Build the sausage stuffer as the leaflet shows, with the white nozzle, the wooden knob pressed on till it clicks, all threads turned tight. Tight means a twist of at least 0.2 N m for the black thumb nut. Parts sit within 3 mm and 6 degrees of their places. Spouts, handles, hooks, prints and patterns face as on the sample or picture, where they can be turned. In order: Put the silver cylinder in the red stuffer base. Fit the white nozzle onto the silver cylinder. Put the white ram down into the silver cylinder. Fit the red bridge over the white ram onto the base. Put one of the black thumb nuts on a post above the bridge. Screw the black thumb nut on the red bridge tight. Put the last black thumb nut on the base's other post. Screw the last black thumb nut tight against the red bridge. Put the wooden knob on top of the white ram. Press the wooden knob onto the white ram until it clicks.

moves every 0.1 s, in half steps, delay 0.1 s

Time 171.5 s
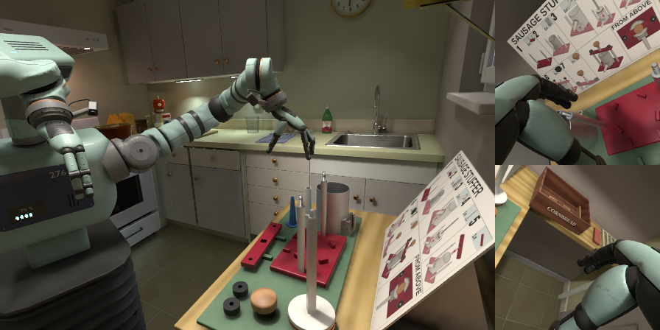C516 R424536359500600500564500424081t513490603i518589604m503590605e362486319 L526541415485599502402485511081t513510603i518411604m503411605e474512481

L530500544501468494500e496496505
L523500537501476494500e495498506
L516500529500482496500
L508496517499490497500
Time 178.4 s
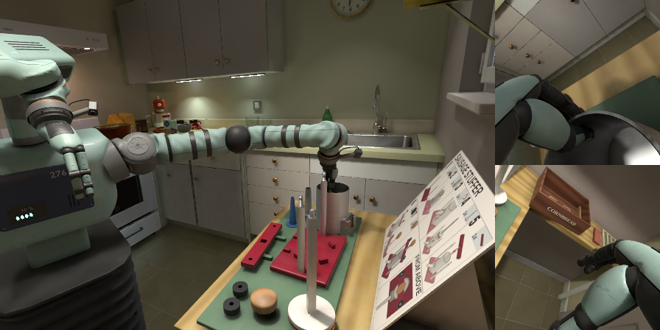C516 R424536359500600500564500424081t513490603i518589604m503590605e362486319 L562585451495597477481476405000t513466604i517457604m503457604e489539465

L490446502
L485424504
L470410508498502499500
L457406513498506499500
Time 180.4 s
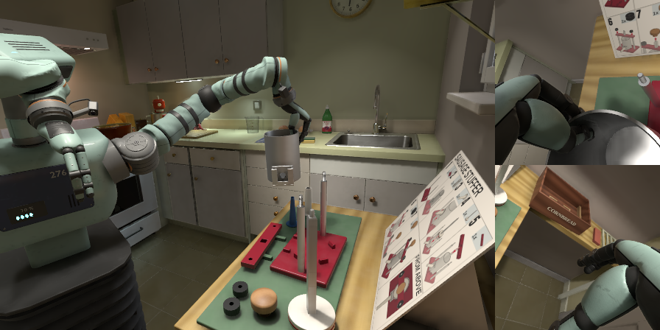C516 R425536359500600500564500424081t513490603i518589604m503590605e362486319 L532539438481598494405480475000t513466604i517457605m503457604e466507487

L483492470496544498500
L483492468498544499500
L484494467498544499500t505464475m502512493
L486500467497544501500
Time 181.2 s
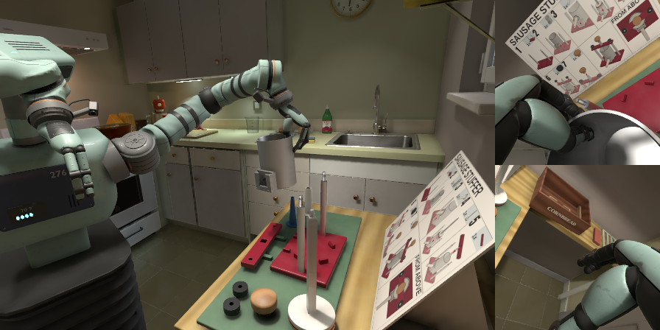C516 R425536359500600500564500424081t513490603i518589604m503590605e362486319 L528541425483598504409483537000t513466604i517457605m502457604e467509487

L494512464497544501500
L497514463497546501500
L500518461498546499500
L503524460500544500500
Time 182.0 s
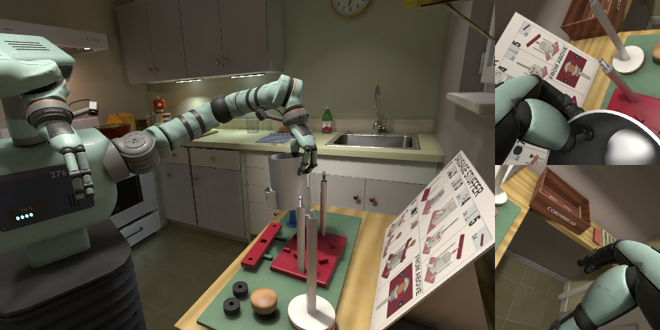C516 R425536359500600500564500424081t513490603i518589604m503590605e362486319 L530554406490599511457486589000t513466604i517457605m502457604e480518477

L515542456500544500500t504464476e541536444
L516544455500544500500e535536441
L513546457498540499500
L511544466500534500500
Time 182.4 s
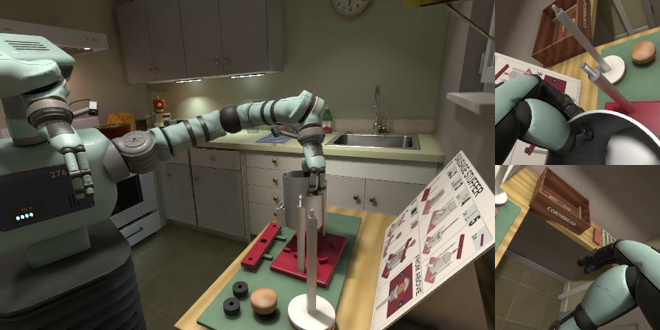C516 R425537359500600500564500424081t513490603i518589604m503590605e362486319 L535565396494599512489487599000t512466604i517457605m502457604e487526465

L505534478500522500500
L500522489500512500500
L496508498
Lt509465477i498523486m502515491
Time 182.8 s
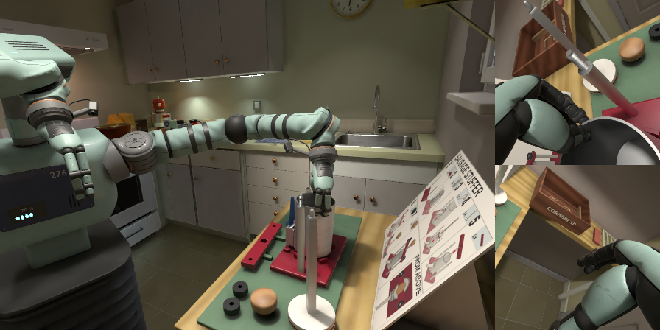C516 R424536359500600500564500424081t513490603i518589604m503590605e362486319 L537572391495599512504488599000t508465603i517459604m502456605e490531460

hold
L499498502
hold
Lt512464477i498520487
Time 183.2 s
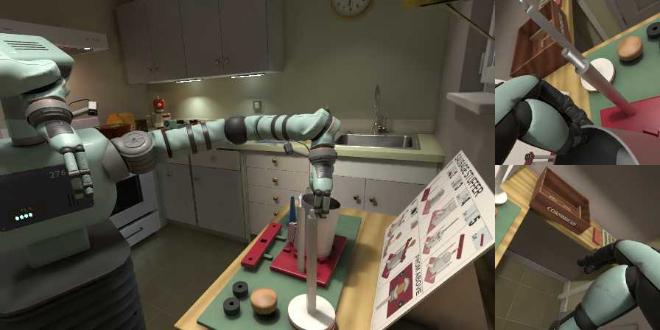C516 R424536359500600500564500424081t513490603i518589604m503590605e362486319 L536572392495599512503488599000t507465603i517460604m505455605e490531460

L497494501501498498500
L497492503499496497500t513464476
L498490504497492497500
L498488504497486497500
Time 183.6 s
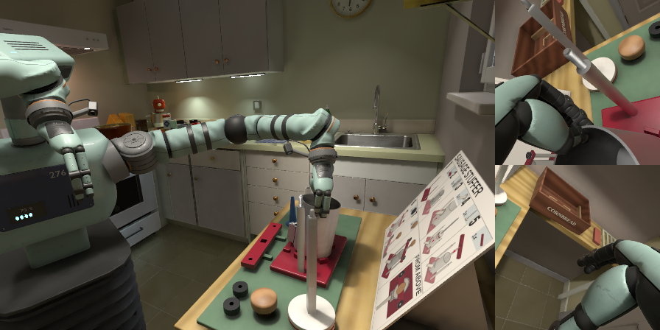C516 R424537359500600500564500424081t513490603i518589604m503590605e362486319 L537572392496599512501488599000t507465603i517460604m505455605e489530462

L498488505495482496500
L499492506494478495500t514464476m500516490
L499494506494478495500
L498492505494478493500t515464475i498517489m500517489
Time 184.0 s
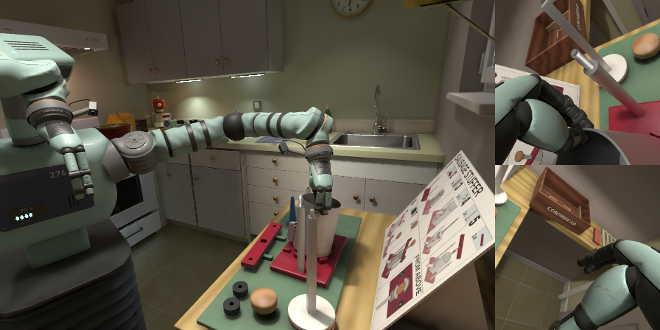C516 R424536359500600500564500424081t513490603i518589604m503590605e362486319 L537571392497600508488492599000t507465603i517462603m505455605e488528465

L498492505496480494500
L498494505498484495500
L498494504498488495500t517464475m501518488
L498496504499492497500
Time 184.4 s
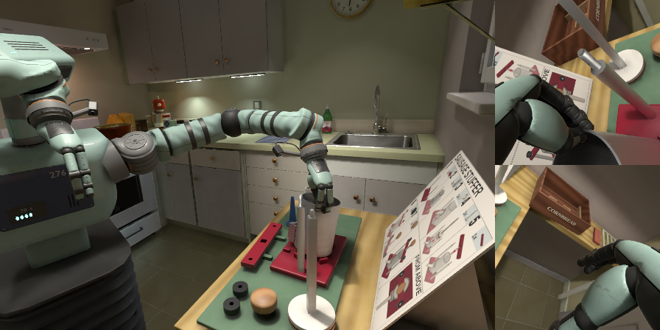C516 R424536359500600500564500424081t513490603i518589604m503590605e362486319 L537570393501600504473497596000t506465603i517462603m504454605e485526470

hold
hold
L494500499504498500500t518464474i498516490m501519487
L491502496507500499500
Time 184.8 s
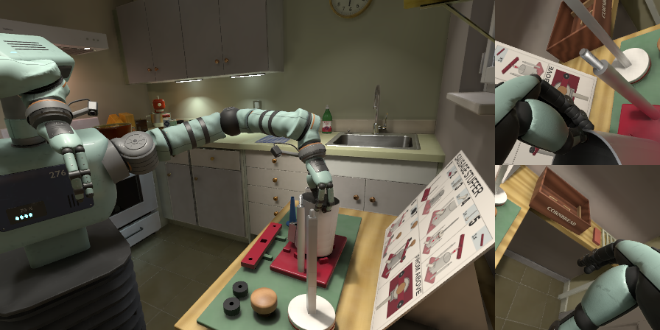C516 R424536359500600500564500424081t513490603i518589604m503590605e362486319 L538570393501600503470498595000t506465603i517462603m504454605e485525470

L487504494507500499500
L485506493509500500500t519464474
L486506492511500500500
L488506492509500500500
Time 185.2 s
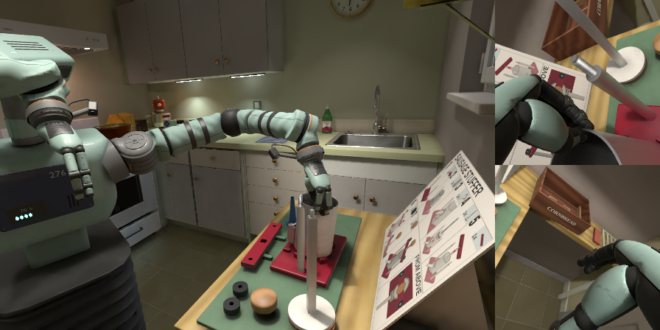C516 R424536359500600500564500424081t513490603i518589604m503590605e362486319 L535571391502600509470492595000t507464603i517462603m504453605e486526468

L487506494509500500500t520464474m501520487
L488508497507500499500t515471484i499513493m501516491
L492504499504500500500t506489496i499504498m500506497
L497502503t500501500i500499500m500499500
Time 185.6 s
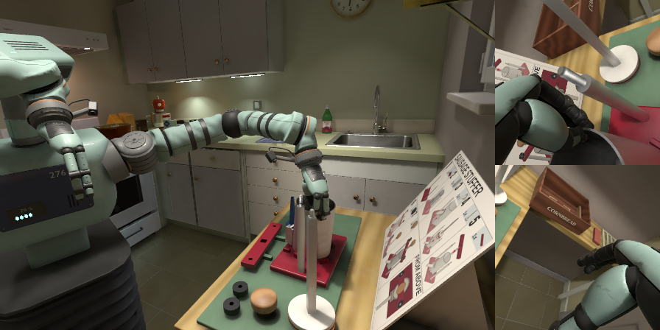C516 R424536359500600500564500424081t513490603i518589604m503590605e362486319 L534573389502599513471488595000t507465603i517461603m503453605e487527467

hold
Lt501502500i501499500m501498500
Lt501502500i500499500m500498500
Lt502507500i500493500m500495499
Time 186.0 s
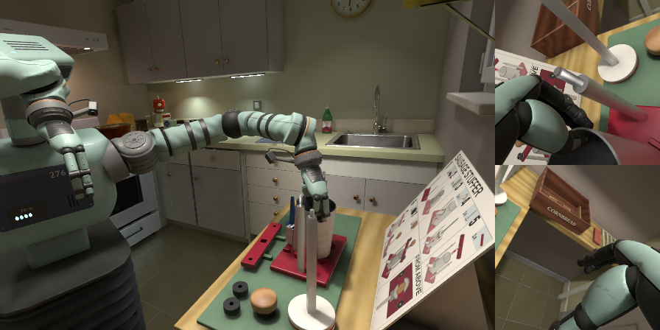C516 R425536359500600500564500424081t513490603i518589604m503590605e362486319 L534574390502599514471487595000t506467603i518459604m504450605e487527467

Lt505508501i500490500m500495499
Lt505506501i500489501m500496500
Lt504503501i500493501
Lt502504501i500493501m500496501
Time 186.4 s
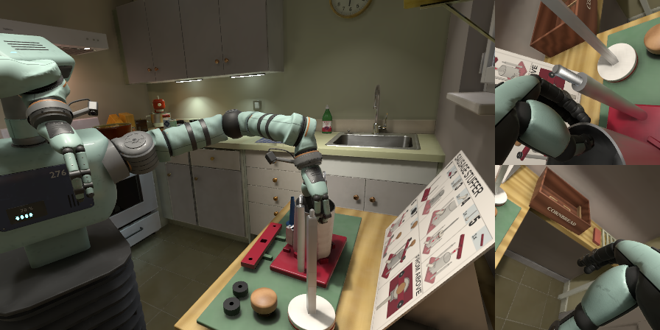C516 R424536359500600500564500424081t513490603i518589604m503590605e362486319 L534574390502599514471487595014t511474604i518449604m504445605e487527467

Lt501507501i500493501m500494500
Lm500496500
Lt501505500
Lt501502500i500498500
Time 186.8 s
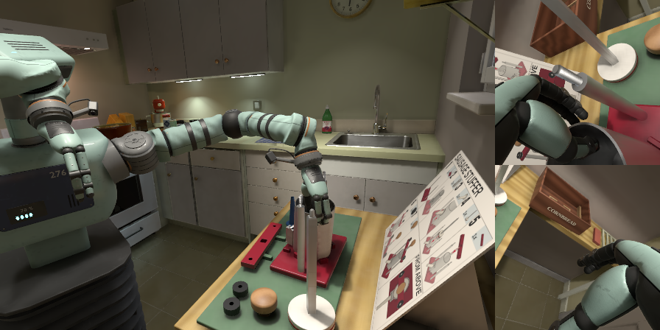C516 R424536359500600500564500424081t513490603i518589604m503590605e362486319 L534574390502599514471487595026t512480605i518442605m504441605e487527467

hold
hold
hold
L498498499504502502500
L501500498507506503500
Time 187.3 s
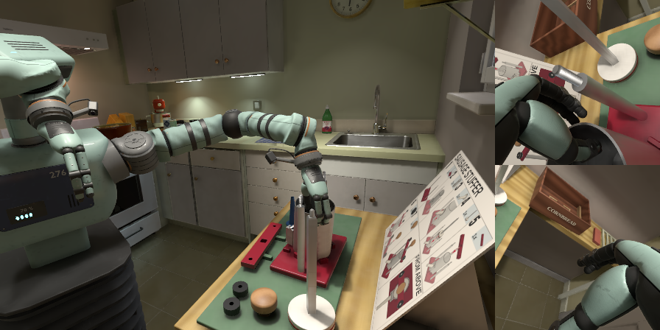C516 R424536359500600500564500424081t513490603i518589604m503590605e362486319 L534574390501599515471486595028t513481604i518440605m504441605e487527466

L507502494512510508500
L510506492516514509500
L510510492519516511500
L511510494520514509500
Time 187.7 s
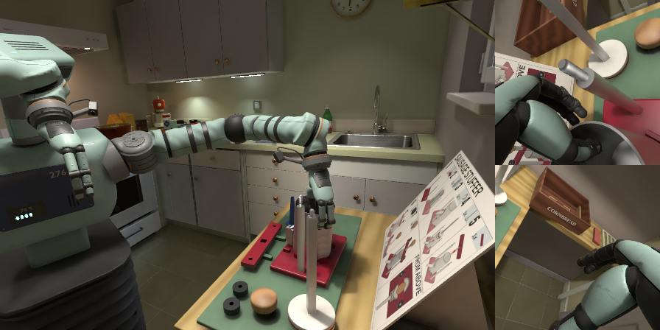C516 R424536359500600500564500424081t513490603i518589604m503590605e362486319 L536575389497597524480475595028t513481604i518440605m504441605e490530460

L508514497515504505500
L506518501510496502500
L504516502504492500500
L501512503501492498500
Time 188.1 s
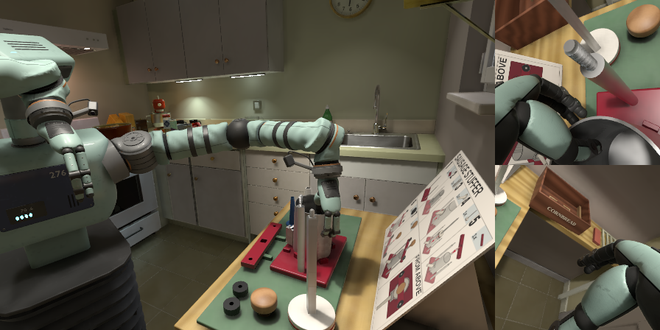C516 R424536359500600500564500424081t513490603i518589604m503590605e362486319 L538580388493594534483465592028t513481604i518440605m504441605e492533451

hold
L497498501500498500500
hold
Lt500495500i500505500m500505500
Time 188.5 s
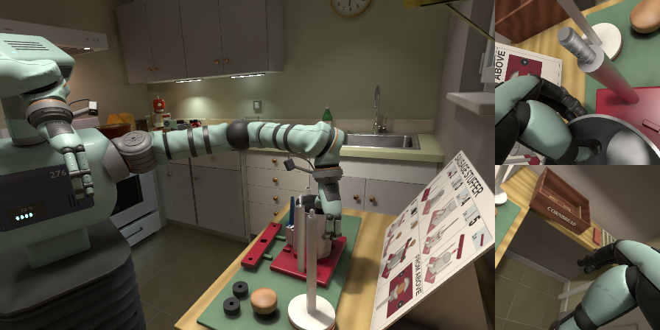C516 R424536359500600500564500424081t513490603i518589604m503590605e362486319 L539581389492594534480465592028t513481604i518440605m504441605e492533451

hold
Lt500495500i500505500
Lt500495500i500505500m500505500
Li500505500m500505500
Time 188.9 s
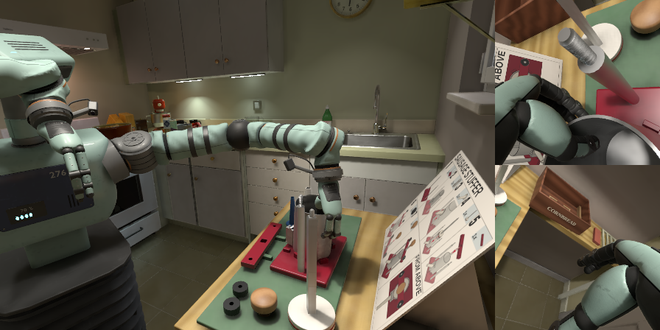C516 R424536359500600500564500424081t513490603i518589604m503590605e362486319 L539581389492594534480465592017t513476605i518446605m504446605e492533451

Lt500496500i500505500m500505500
Lt500496500i500505500m500505500
Lt500495500i500505500m500505500
Lt500495500i500506500m500505500
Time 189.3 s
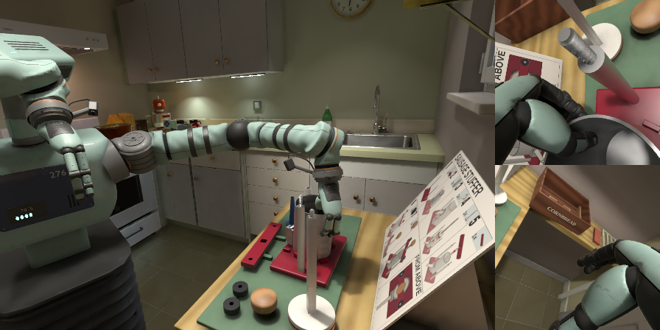C516 R424536359500600500564500424081t513490603i518589604m503590605e362486319 L539581389492594534480465592007t513471605i518452606m504452605e492533451

Lt500495500i500506500m500505500
Lt500499500i500504500m500501500
Lt501488495i499507496m500503498
Lt503473486i498517490m500508495
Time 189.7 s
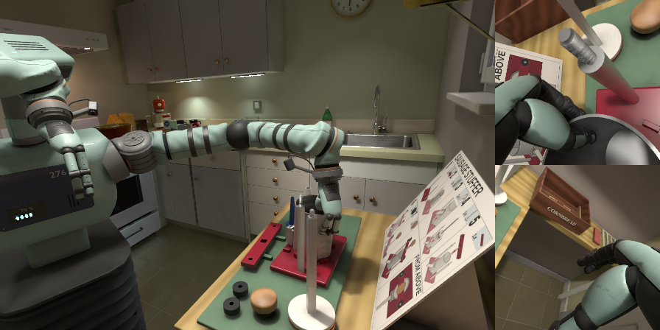C516 R424536359500600500564500424081t513490603i518589604m503590605e362486319 L539581389492594534480465592000t513469605i518456606m504455605e492533451

Lt506462474i498524483m500512492
Li498524484
Lt506464476i497524485m500513493
hold
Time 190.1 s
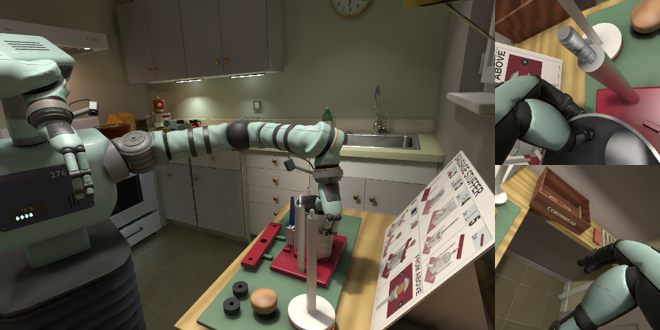C516 R425536359500600500564500424081t513490603i518589604m503590605e362486319 L539581389492594534480465592000t513466604i518457604m507456604e492533451

hold
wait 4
L497494501
hold
hold
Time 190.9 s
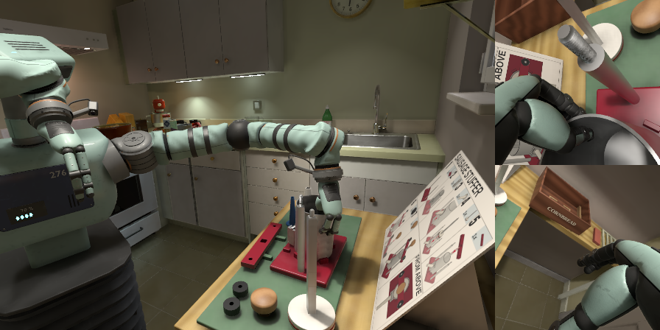C516 R425536359500600500564500424081t513490603i518589604m503590605e362486319 L539581389492594534480466592000t512466604i518457604m505456605e492533451

L496484500
L496476500
L499478502500494500500t508464475m500514491
L503482503502488501500
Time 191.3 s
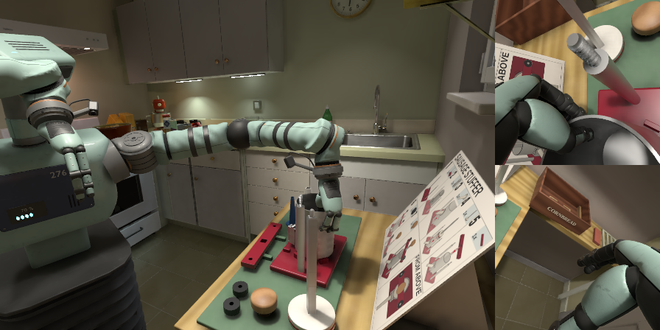C516 R425536359500600500564500424081t513490603i518589604m503590605e362486319 L539579389492594533479466592000t512466604i518457604m504456605e492532451

L505486504503484503500
L508490506503480503500
L508492506501476503500m502512493
L507494508500476504500
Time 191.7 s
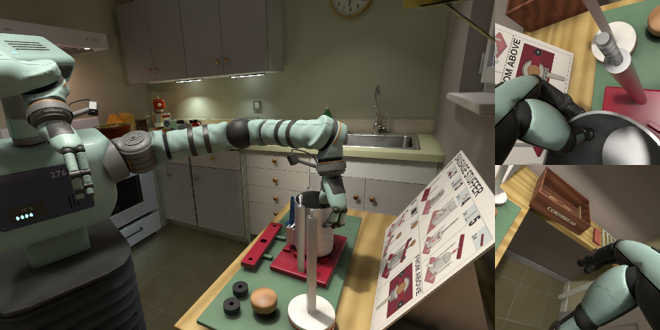C516 R425536359500600500564500424081t513490603i518589604m503590605e362486319 L541578390485594531466465587000t513466603i518457605m502457604e492532451

L507494508502478505500
L506494507503482503500
L503494503502488501500
L499492502502492501500
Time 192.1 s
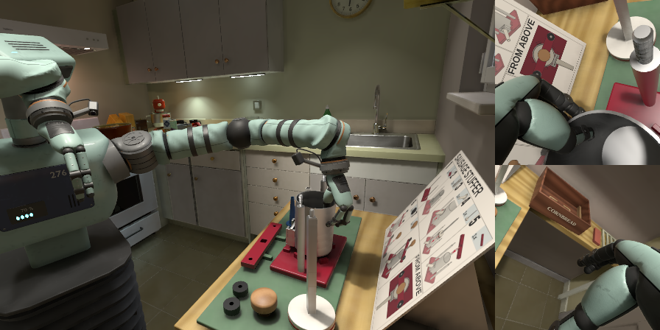C516 R425536359500600500564500424081t513490603i518589604m503590605e362486319 L543578391478593529456464582000t513466603i518457605m502457604e492532450

L497492501
hold
hold
Lt506464476m503512493
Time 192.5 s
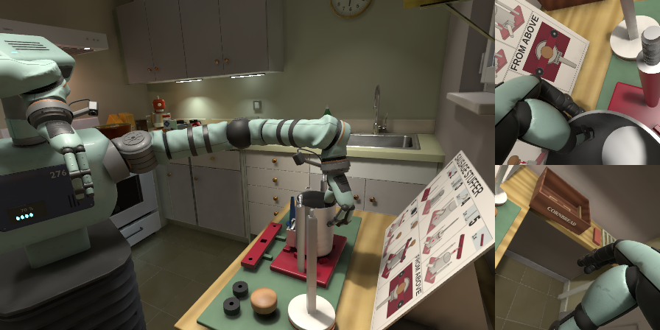C516 R425536359500600500564500424081t513490603i518589604m503590605e362486319 L544578391478593528454464581000t513466603i518457605m502457604e492532450

hold
L495494502
L495494502501500503500
hold
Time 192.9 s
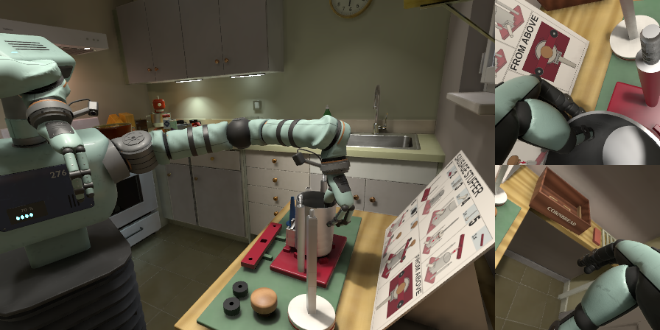C516 R425536359500600500564500424081t513490603i518589604m503590605e362486319 L544578391478593528454464581000t513466603i518457605m502457604e492532450

hold
L496494500502502501500
L494494499501504503500
L494492499501508507500
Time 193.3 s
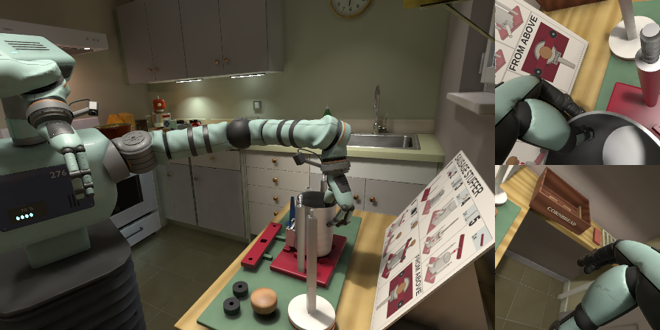C516 R425536359500600500564500424081t513490603i518589604m503590605e362486319 L543578391477593528456464582000t513466603i518457605m502457604e492532450

L494492499502512510500
L496492498503510508500
L496490498502506505500
Li498525484m502513492
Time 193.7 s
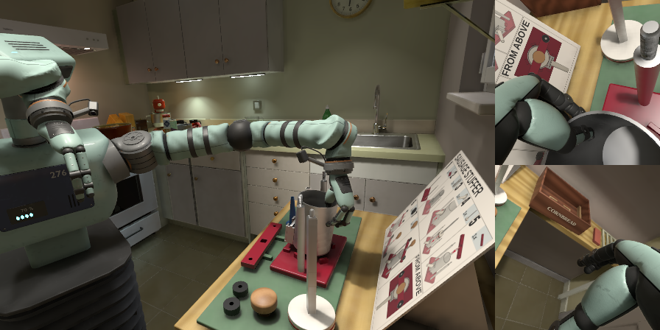C516 R425537359500600500564500424081t513490603i518589604m503590605e362486319 L543578391474592530464462585000t513466603i518457605m502457604e493533446

hold
hold
L495494502
L496498500
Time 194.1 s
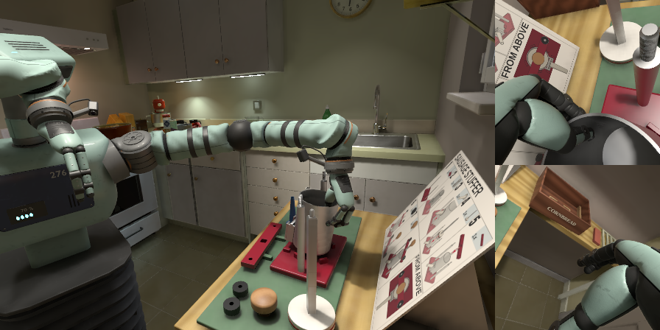C516 R425536359500600500564500424081t513490603i518589604m503590605e362486319 L543578391474592530464462585000t513466603i517457605m504456604e493533446

L496502500504500502500
L496504500
L496502498
L498498499
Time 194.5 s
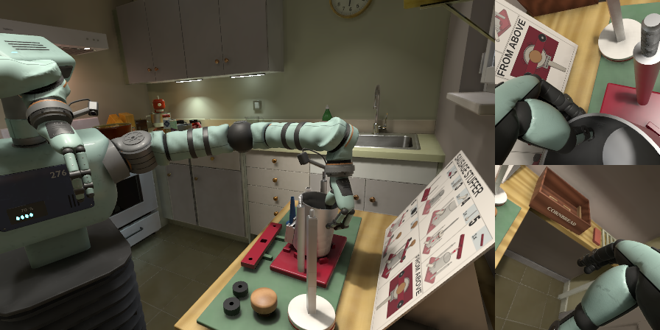C516 R425537359500600500564500424081t513490603i518589604m503590605e362486319 L543580391474591531464461585000t513466603i517457605m504456604e493534446

L501496498
L502494496
L499494497501500498500
hold
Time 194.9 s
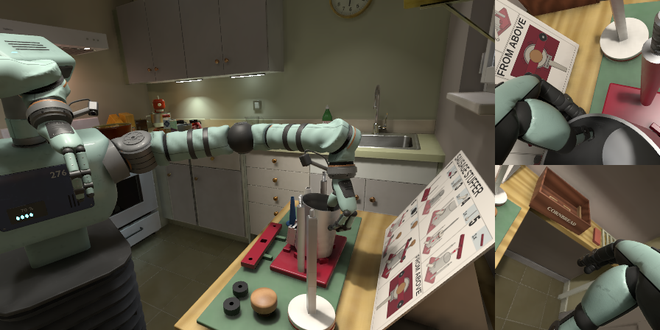C516 R425537359500600500564500424081t513490603i518589604m503590605e362486319 L544580390474592531464462585000t513466603i517457605m504456604e493534444

L494492504498498495500e497492512
L488492508495500491500
L485492509493500490500
L485492509494500493500
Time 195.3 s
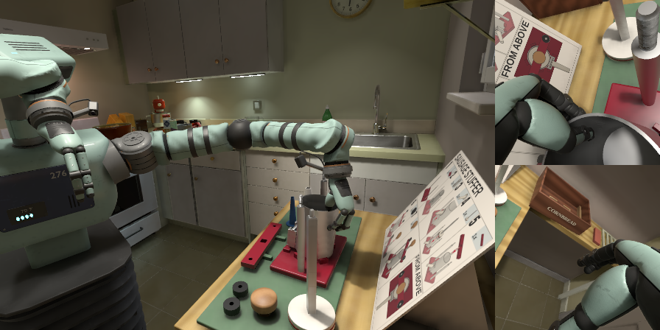C516 R425536359500600500564500424081t513490603i518589604m503590605e362486319 L543580391480594527461467586000t513466603i517457605m504456604e492532451

L486492507496500494500
L489494504
hold
L495496502500500500500
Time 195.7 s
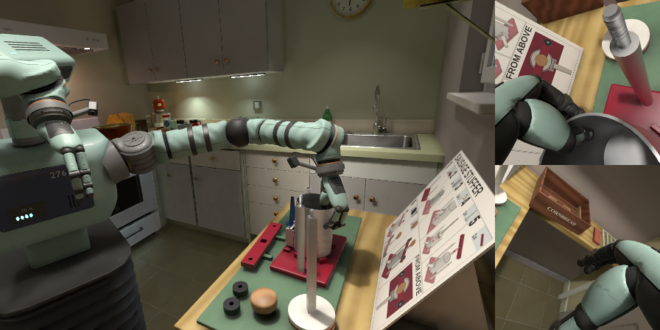C516 R424536359500600500564500424081t513490603i518589604m503590605e362486319 L542580392483595525460471587000t513466603i517457604m504456604e491532455

hold
L497494503
L497492503
L497486503
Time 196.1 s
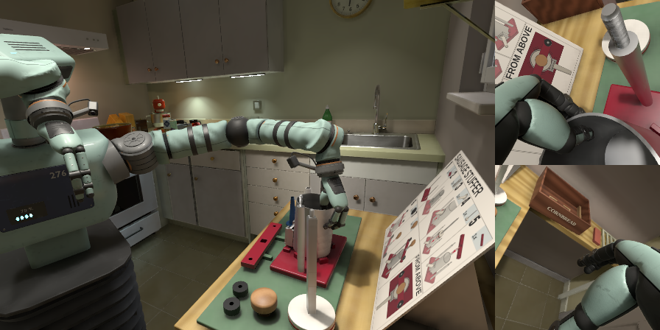C516 R425536359500600500564500424081t513490603i518589604m503590605e362486319 L542580392483596524460471587000t513466603i517457604m504456604e491532455

L497480501502498501500
L500482496505494502500
L502486495506492505500
L502490495506492505500
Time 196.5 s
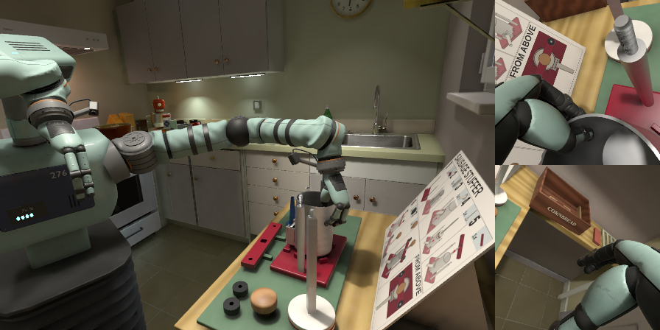C516 R425536359500600500564500424081t513490603i518589604m503590605e362486319 L543578392480595525458468585000t513466603i517457604m504456604e491531453

L500492496506494505500
Li498524485m500514491
L496492500
hold
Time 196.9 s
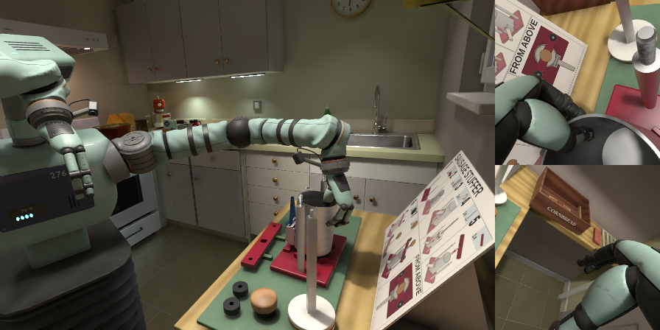C516 R425537359500600500564500424081t513490603i518589604m503590605e362486319 L543578391477594527456466583000t513466603i518457604m504456604e492531451

hold
L496494500504500502500
L496496498506500505500
L496496498506500507500
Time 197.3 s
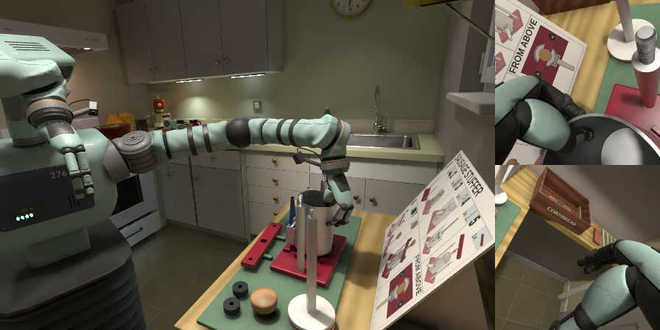C516 R425536359500600500564500424081t513490603i518589604m503590605e362486319 L543578391477593528456464583000t512466603i518457604m504456604e492531450

L497498501505500504500
L497500501
L495502502
L496502500
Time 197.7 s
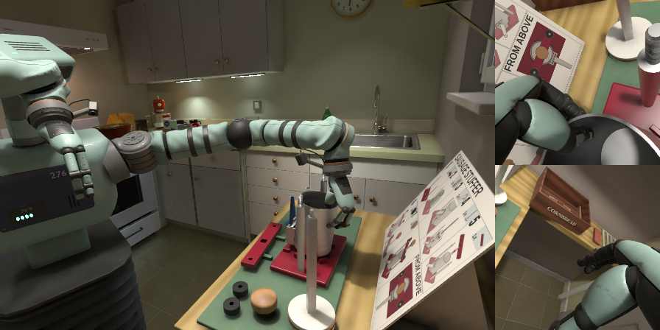C516 R425536359500600500564500424081t513490603i518589604m503590605e362486319 L543579391475592529457462582000t512466603i518457605m504456604e492532448

L498498499
L502494496
L502494496
L499494497
